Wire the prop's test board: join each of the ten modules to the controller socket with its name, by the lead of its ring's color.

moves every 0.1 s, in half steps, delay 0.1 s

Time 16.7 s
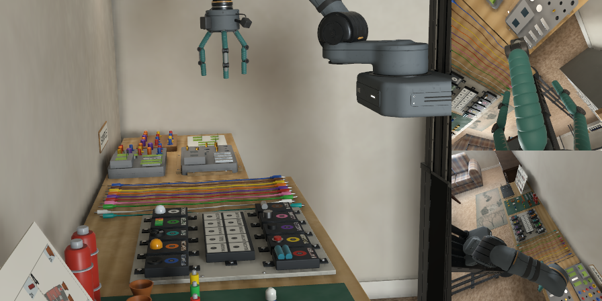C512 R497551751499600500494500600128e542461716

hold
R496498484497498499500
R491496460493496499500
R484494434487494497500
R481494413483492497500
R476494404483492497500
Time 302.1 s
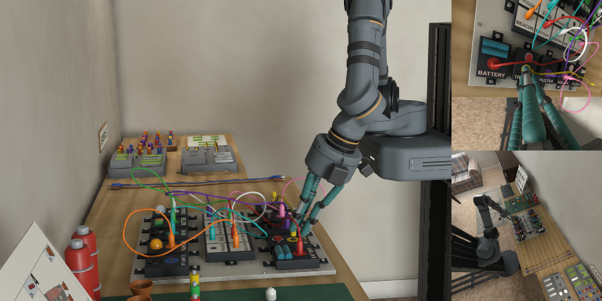C512 R534614579461590520420456540015e572498595

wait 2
R499502503494500488500
R499500503489500479500
hold
R501502502500500500500
R502508499
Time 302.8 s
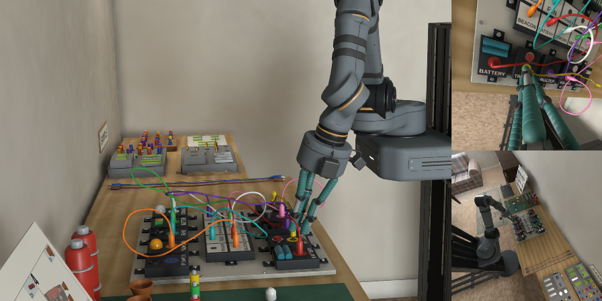C512 R533614579469594515416466542015e569496600

R500514500504500503500
R498516501
R498518501
R501516502
R501512502
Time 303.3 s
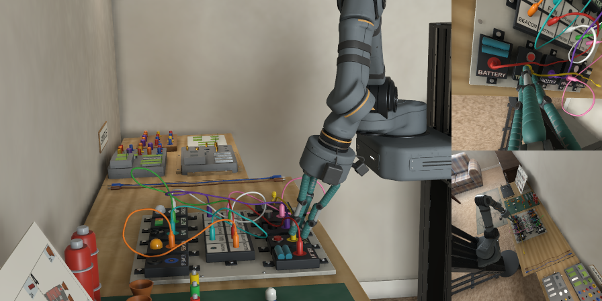C512 R534616579467593516417463542015e569498597

hold
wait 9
R501504502
R501500502
hold
hold
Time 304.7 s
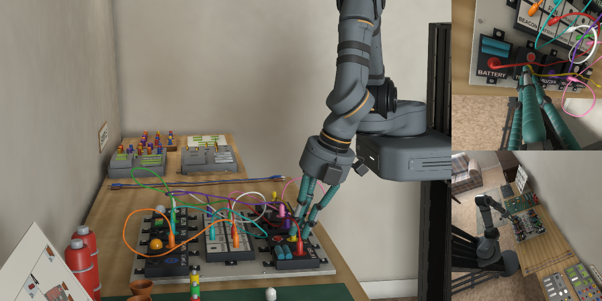C512 R534616579468593516417464542014e569498597

hold
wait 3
R501500502500502500510
R501500502500502500508
hold
hold
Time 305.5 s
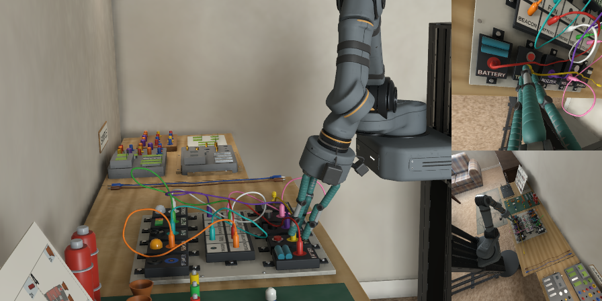C512 R534616579468593516417464542023e569498597

hold
hold
R509474495504496498500
R518446491505492497500
R524424490510488497500
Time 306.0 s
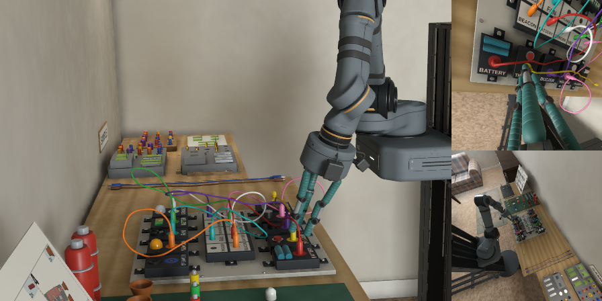C512 R535610578468593517415464539023e571495600

R529414494514484497500
R525416505520480495500
R517428516523476493500
R506450529524472490500
R497470538524472490500
